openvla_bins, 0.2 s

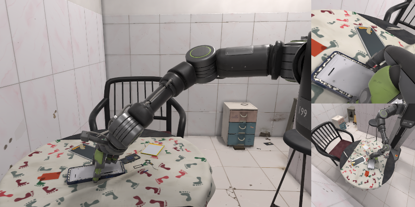R -182 200 670, -37 92 14, -26 -25 93, 47, tips 14 10 113, 17 97 110, 7 50 61, -12 48 55, -26 46 51. Camera 383, -1 -97 -26

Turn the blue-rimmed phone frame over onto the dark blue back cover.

128 129 128 127 128 129 99 128 128 128 128 128 128 128 128 128 128 128 128 128 128 128
